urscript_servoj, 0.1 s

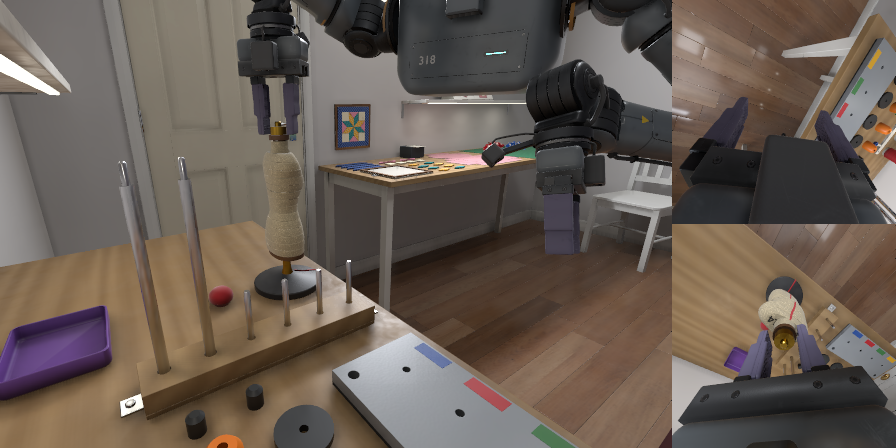R joints 122 35 -118 115 -72 20 144, 441 -179 277, 0 0 -100, -39 92 0, 36. L joints -1 43 -43 142 30 -108 111, 329 224 122, 31 18 -93, 95 -10 30, 94. Torso joints 425. Base. Camera 860 217 297, -78 -54 -31, -56 83 -2
servoj([2.1329, 0.6159, -2.0533, 2.0080, -1.2579, 0.3524, 2.5110]) # right
rq_move(158) # right
servoj([-0.0093, 0.7522, -0.7505, 2.4747, 0.5157, -1.8859, 1.9300]) # left
rq_move(0) # left
set_torso([0.425])
set_base([0.000, 0.000, 0.0000])

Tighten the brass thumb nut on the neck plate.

servoj([2.1326, 0.6160, -2.0523, 2.0079, -1.2578, 0.3518, 2.5093]) # right
set_base([0.000, 0.000, 0.0001])
